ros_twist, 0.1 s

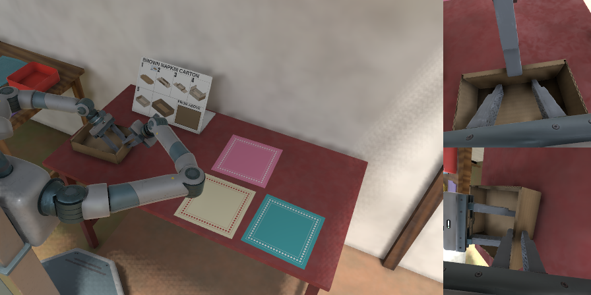R 579 -127 861, 2 72 -70, -1 -70 -72, 18. L 581 -95 824, -1 -65 -76, -100 2 0, 61. Base. Camera -519 -985 2158, 67 23 -70, 34 -94 2

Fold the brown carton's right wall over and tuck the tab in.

right_twist: {linear: {x: 0.000, y: 0.000, z: 0.000}, angular: {x: 0.00, y: 0.00, z: 0.00}}
right_gripper: {position: 0.013}
left_twist: {linear: {x: 0.000, y: 0.025, z: 0.038}, angular: {x: 0.00, y: 0.00, z: 0.00}}
left_gripper: {position: 0.061}
cmd_vel: {linear: {x: 0.000, y: 0.000}, angular: {z: 0.00}}
